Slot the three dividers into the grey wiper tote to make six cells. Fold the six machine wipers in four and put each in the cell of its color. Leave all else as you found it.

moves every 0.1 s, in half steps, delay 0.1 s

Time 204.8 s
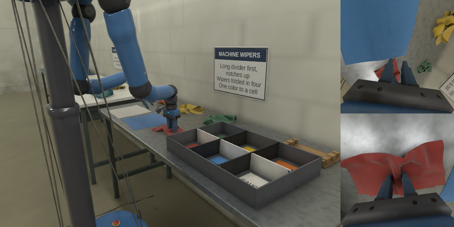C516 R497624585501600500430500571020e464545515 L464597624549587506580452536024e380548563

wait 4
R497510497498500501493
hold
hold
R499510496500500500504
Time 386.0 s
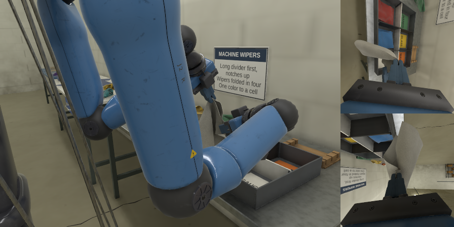C516 R537566433462542582414515452003e500549332 L529543439540578549575442531002e445550413

hold
hold
R500500500500500500512
hold
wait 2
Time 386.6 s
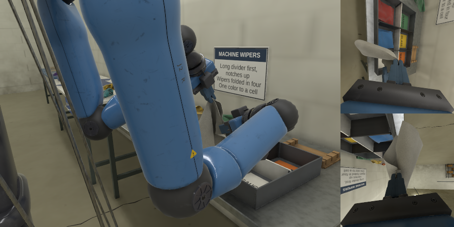C516 R537566433462542582414515452010e500549332 L529543439540578549575442531002e445550413

hold
hold
hold
hold
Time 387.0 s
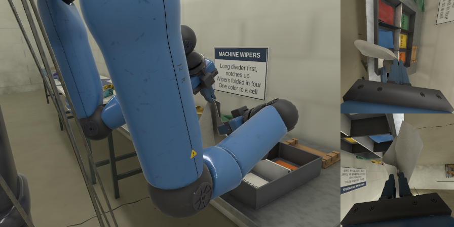C516 R537566433462542582414515452015e500549332 L529543439540578549575442531002e445550413

hold
hold
hold
hold
hold
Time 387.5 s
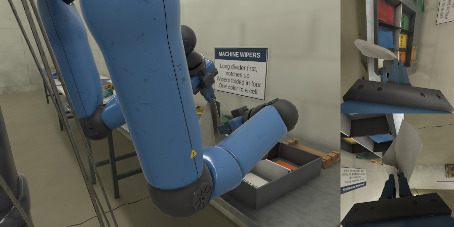C516 R537566433462542582414515452015e500549332 L529543439540578549575442531002e445550413

hold
hold
hold
R500498497
R502498496
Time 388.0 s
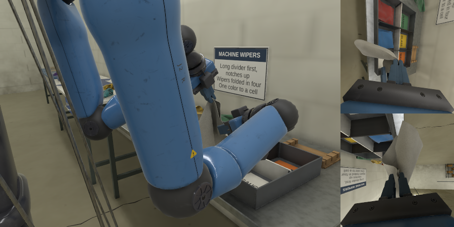C516 R537566433462542582414515452015e500549332 L529543439540578549575442531002e445550413

R502496493
R504496492
R504496492
R502496493
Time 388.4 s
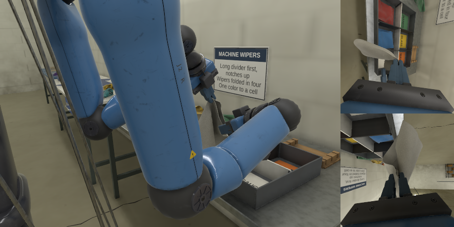C516 R538565431462542582414515452015e499549331 L529543439540578549575442531002e445550413

R502496493
hold
R502498499
hold
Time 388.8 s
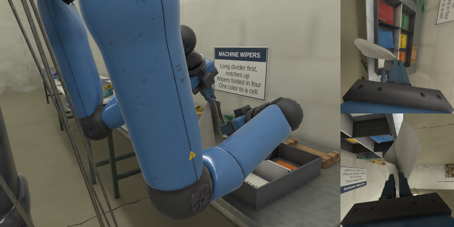C516 R538565430462542582414515452015e499549331 L529543439540578549575442531002e445550413

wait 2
R498500501
R497502503
R497502505
R498504507
R496504508
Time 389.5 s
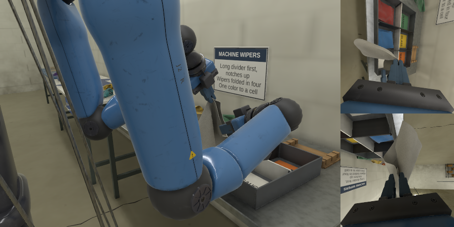C516 R538565431462542582414515452015e500549331 L529543439540578549575442531002e445550413

R495504507
R495502507
R496502508
R496502508
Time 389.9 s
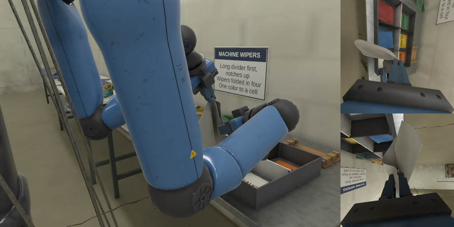C516 R537566433462542582414515452015e500549332 L529543439540578549575442531002e445550413

R496504508
R497504505
R498502504
hold
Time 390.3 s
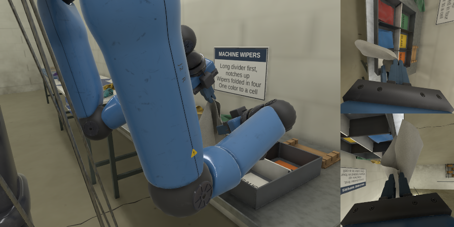C516 R536567434462542582414515452015e500549332 L529543439540578549575442531002e445550413

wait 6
R499500498500500500485
hold
hold
hold
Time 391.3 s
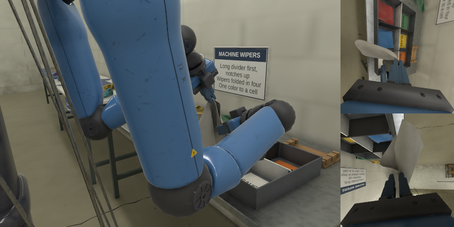C516 R536567434462542582414515452007e500549332 L529543439540578549575442531002e445550413

hold
hold
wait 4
R500496497497502497500 L499498498497502500500
R502494493497504493500 L499496498496504498500
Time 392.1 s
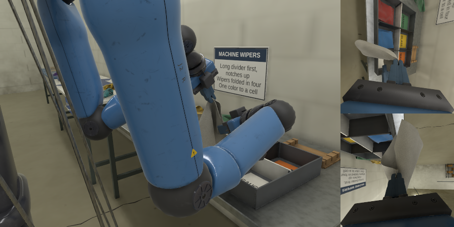C516 R536567434463543582413516452003e499549332 L529543439540578548575442532002e445550413

R502492490494506489500 L497494500493504495500
R503488487490506485500 L496494498492506493500
R505484483486508480500 L496496498491508492500
R505482481487510477500 L497496497487510490500
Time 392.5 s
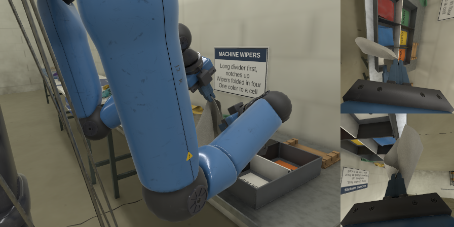C516 R537565432470551581413521455003e498549331 L528542439545579543574441532002e444550413

R504480479485512476500 L496496498487510490500
R505480478485512476500 L496494498487510490500
R505480478485510476500 L497496497487510490500
R505478478485510476500 L499498498487510490500
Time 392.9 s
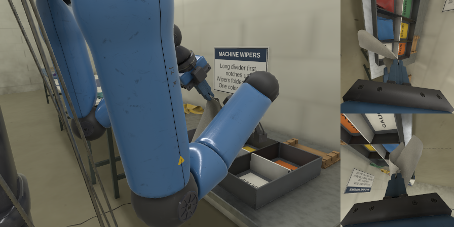C516 R538560426490565575415534460003e493550328 L528541438554579529572438533002e439550414

R506476479485512476500 L499500498487510490500
R506476479485512476500 L497498497487510490500
R504476479485512476500 L497500497487510490500
R502476480485512476500 L497500497487510490500
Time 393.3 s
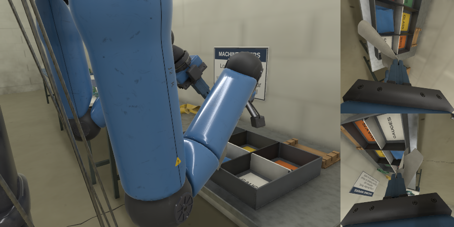C516 R540555421510573567419545463003e491550327 L527541438562577516570437534002e434551414

R503474482485512476500 L499500496486510489500
R503474482484510477500 L501500494486510489500
R502474483484510477500 L501502494487510490500
R502476483485512476500 L501502494487510490500
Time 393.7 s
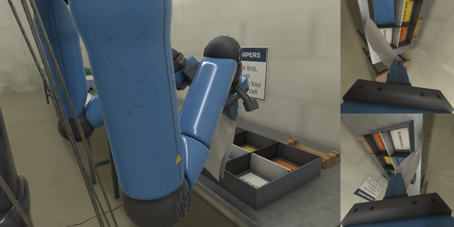C516 R540550418526577558424554463003e491550327 L527541437568573505567435535002e431551413

R502476483485512476500 L499500493487510490500
R503476485485510476500 L501500492487510490500
R501478486487510477500 L502500493490508490500
R500482490489508483500 L501500494492506493500
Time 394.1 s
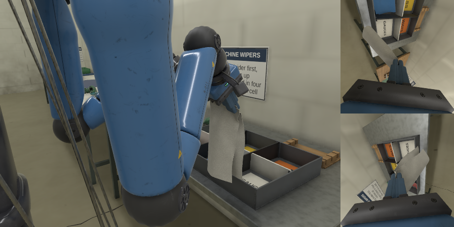C516 R541544414547576545433564463003e490550330 L528542435574567491565433537002e428551411

R499486493493506488500 L499500496493506495500
R501492494495504491500 L500500497495504497500
R502496496498502494500
hold
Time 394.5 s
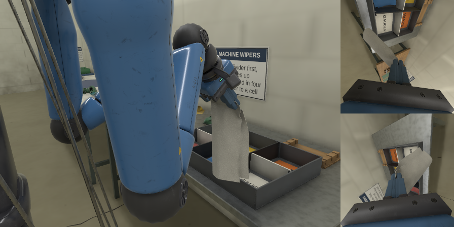C516 R541542413554574540436567462003e490550331 L528542434575565486564433538002e427551411

hold
hold
hold
hold
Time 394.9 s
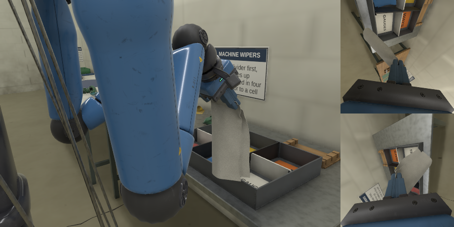C516 R541542413554574540436567462003e490550331 L528542434575565486564433538002e427551411

hold
hold
hold
hold
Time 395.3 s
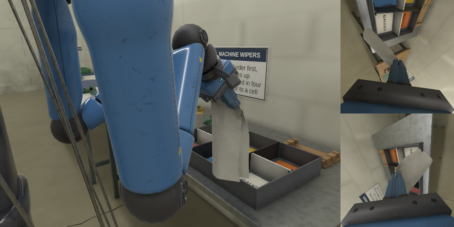C516 R541542413554574540436567462003e490550331 L528542434575565486564433538002e427551411

hold
R500504500498500501500 L501504502
R500510503 L501508502
R500518503498500501500 L500514503500500503500
R501524504498500504500 L501520504498500504500
R504530505498500504500 L503524507498498504500
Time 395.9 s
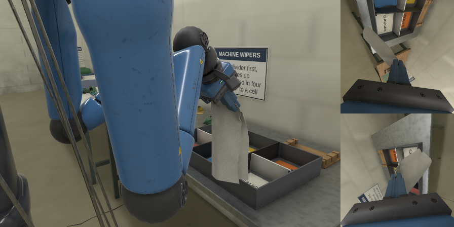C516 R541545413553575539435566462003e490550330 L528544435574566486565434538002e427550410

R506532508498500504500 L506526508498498504500
R510532510497500505500 L510526510498498504500
R514528511497500505500 L516524513497498505500
R519524513498498504500 L520522515497500505500
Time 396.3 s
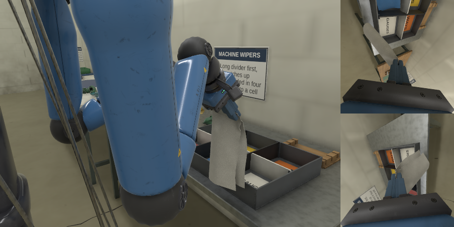C516 R543552415550578537432562460003e490550331 L530550437572568485567437540002e428551411

R523522515497498505500 L524520517497500505500
R525520515497500505500 L527518517498498504500
R527518517497500505500 L527520517499498506500
R528518516497500505500 L527520517498500507500
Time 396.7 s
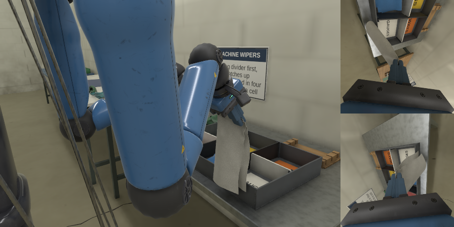C516 R548557419547581536430558458003e493549335 L535555440569570484569441542002e434551415

R527518517498500504500 L527518517497500505500
R527518517498500504500 L527518517497500505500
R525520515497500505500 L527520517498498507500
R527520514497500505500 L527520517499498506500
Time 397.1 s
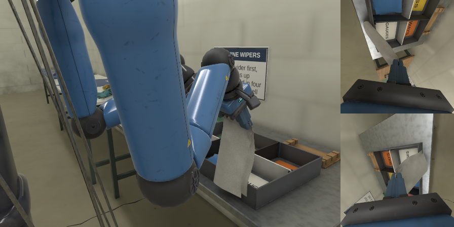C516 R554562423543583534428555457003e496548339 L542559444566573482572445543002e441550419

R525520515497500505500 L527520517498500504500
R525520515497500505500 L527520517497500505500
R524520514497500505500 L527522517498498507500
R524520514497500505500 L525522515499498506500
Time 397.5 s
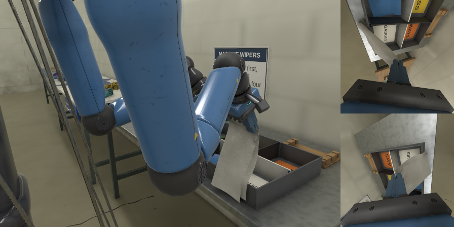C516 R560566426540586532426550456003e500546344 L548564448563575481574449544002e447549422

R524520514498500504500 L525520515498500504500
R524520514498500504500 L524522517497500505500
R523520515497500505500 L524522517498500507500
R523522515497500505500 L525524515499498506500
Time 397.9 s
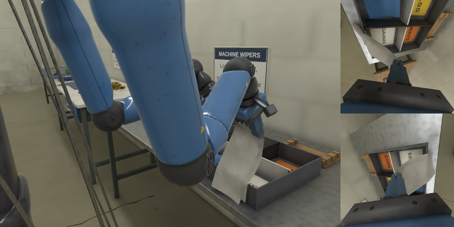C516 R565571429537588530424547455003e503545347 L553568451560577480576453545002e451548425

R523524512497500505500 L525526515499498506500
R522524511497500505500 L523526515497500505500
R520524512498500504500 L521526514497500505500
R520526512498500504500 L521526514499500506500
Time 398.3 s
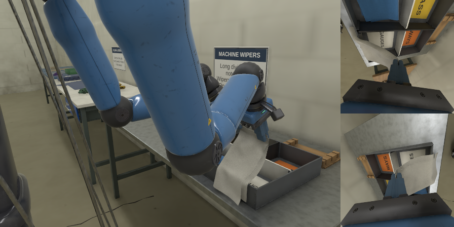C516 R570577432533590527422542454003e508542352 L559575455557580479578457546002e459545429

R520524512497500505500 L521526514499498506500
R519524510497500505500 L519528513498498504500
R519526510498500504500 L520528515498500504500
R519528510498500504500 L519530513499500506500
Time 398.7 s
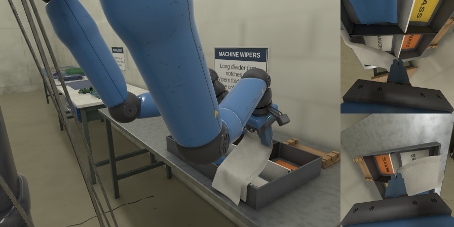C516 R574582435530592526421539453003e511540355 L563580457554581478579460547002e463544431

R519528510498500504500 L519530513499498506500
R516530510498500504500 L517532512498498504500
R515528509498500504500 L516532510498500504500
R515528509497500505500 L516532510499500506500
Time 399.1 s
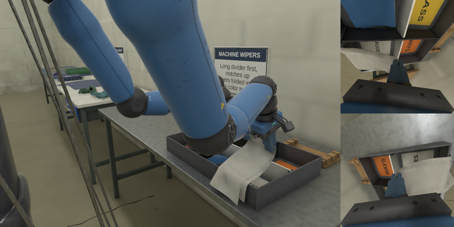C516 R579590438526593524419535452003e516536360 L568588460551583477580465548002e469540435

R515528509 L516532510499500506500
R513526507497500503500 L513528510
R512522506 L511522507500498503500
R508514504500500503500 L507516505500498503500
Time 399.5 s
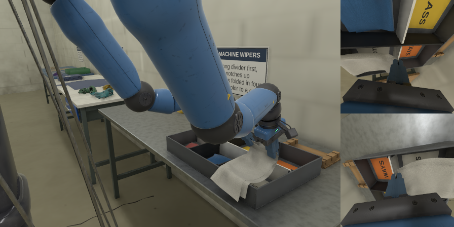C516 R581595439524595522418532452003e519533363 L571594462548584476581467548002e473537437

R504510502 L504510505500500503500
hold
hold
L500500500
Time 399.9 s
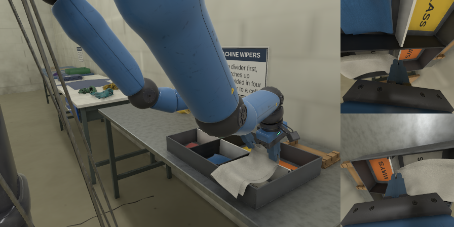C516 R583598440523595522418531452003e521531365 L572597463547585475582469549002e476536438

hold
hold
hold
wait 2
R503500500 L501500502
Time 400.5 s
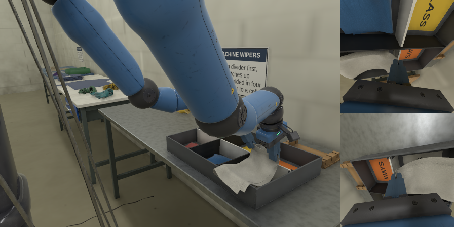C516 R583598440523595522418531452003e521531365 L572597463547585475582469549002e476535438

R507500502 L507502505
R512500506498500501500 L511502507
R516500507 L515502509501500502500
R516500507 L516502507
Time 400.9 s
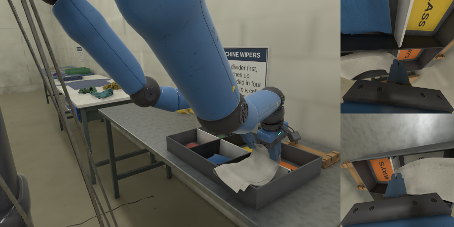C516 R585598441523595521418530452003e523529367 L574598464547585475582469549002e479533440

R516502507 L516502507501498502500
R516500507498498501500 L515504509
R516500507 L515502509501500502500
R516502507 L515502509500500503500
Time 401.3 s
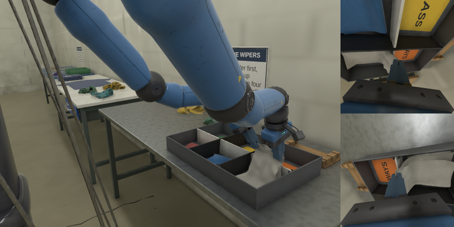C516 R588599443522595521418530451003e526525370 L578598465546585476582469549002e482530441

R515502506 L515502509
R514500504 L513502507
R510500502 L508502504501500502500
L504500502
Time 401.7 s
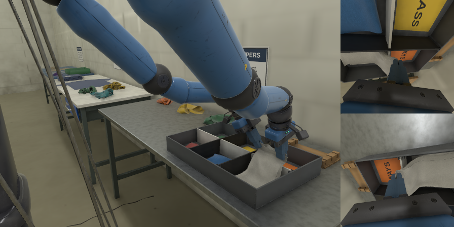C516 R591599444522595521418529450003e530520373 L581599467545586475582471549002e487525444

hold
hold
L498498501
R500498500
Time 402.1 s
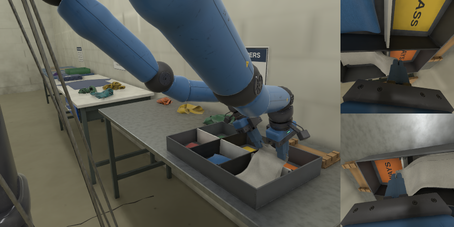C516 R592599444522595521418529451003e531519373 L581599467545586476582471549002e488524444

hold
hold
hold
R499496498 L499496498
R499492498500502500500 L497492497503500500500
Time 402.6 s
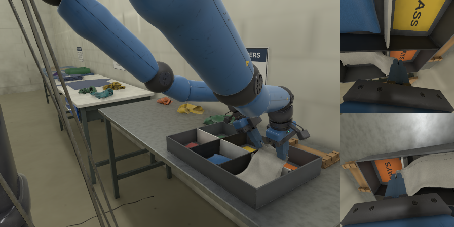C516 R592599445522595521418529451003e530519373 L581599467545586476582471549002e488525444

R499486496 L495488497
R498484494500504500500 L493486495503502500500
R499482496502504499500 L495484494504504502500
R499482496502504499500 L495486494504504502500
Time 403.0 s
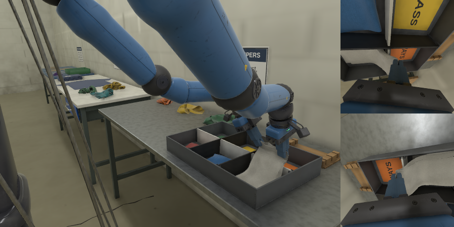C516 R592596444522595521417530453003e529522371 L581596466545586477583470548002e485528442

R499486496 L495488497503502500500
R500490497500502500500 L496492498
R500494500
hold
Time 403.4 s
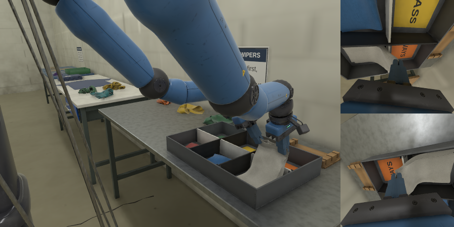C516 R592594443523595521416530454003e528523371 L580594465544587478583469546002e484529441

hold
L500498500
hold
hold
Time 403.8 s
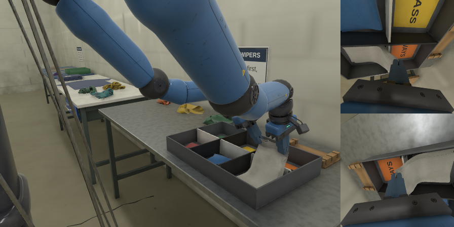C516 R592594443523595521416530454003e528523371 L580594465544587478583469546002e484529441

R495500494 L492502496503500503500
R487502490498498501500 L485502491504498505500
R480504485498496504500 L479504486503494507500
R478502482497496505500 L473506483503494510500
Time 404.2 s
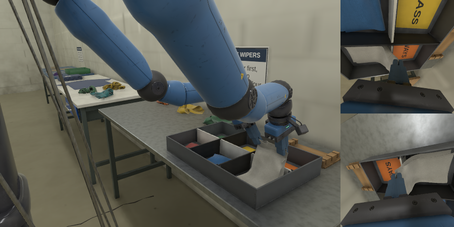C516 R589594442522596520417529453003e526526369 L577594464542589480583471547002e482531439

R475504479497496505500 L471508480503494510500
R474506480497496505500 L471506480505492509500
R474508480497496505500 L469508481505494509500
R475506482 L471510483505498506500
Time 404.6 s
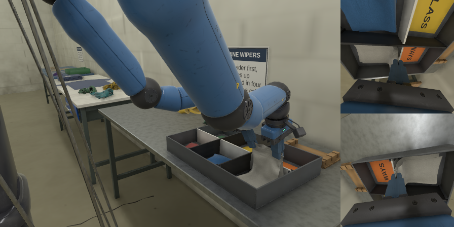C516 R584596438517597519417525450003e523530365 L571596459537592484583475550002e477536434

R474508480 L472510481505498506500
R474510480498500501500 L472510481505498506500
R474512480 L472514481504500505500
R474512480498500504500 L473516483504500505500
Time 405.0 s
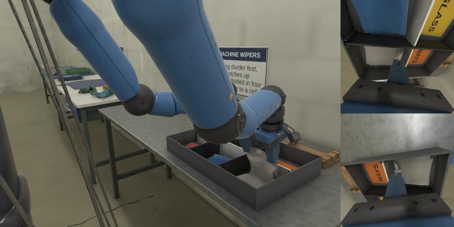C516 R578598434516597518417523449003e519535361 L565598455534593487583477550002e472540431

R475514482 L473518483502498506500
R476518483 L475520485502498506500
R476520483497500503500 L474520487502500506500
R477520485498500504500 L474522487502500506500
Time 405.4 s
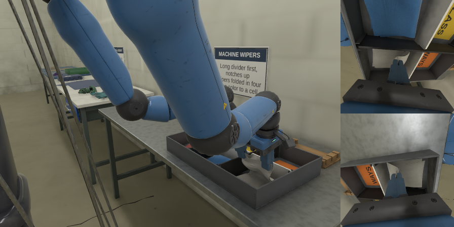C516 R572602430514598517417521449003e515538357 L559602451530595489584479551002e467542428

R477522485498500504500 L477524488501500504500
R479524484498500504500 L479526486499500506500
R480526485498500504500 L480528488499500506500
R481526487497500503500 L480528491499500506500
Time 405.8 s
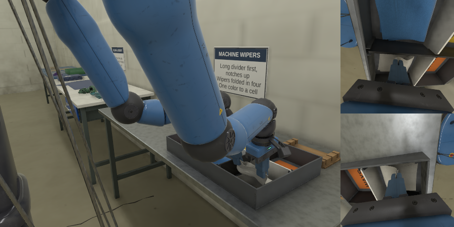C516 R567608427511598515416518449003e513540355 L555608448527596488584482551002e465544426

R487520490497502503500 L484522493
R491514492 L488516494500500503500
R493508495 L492510496
hold
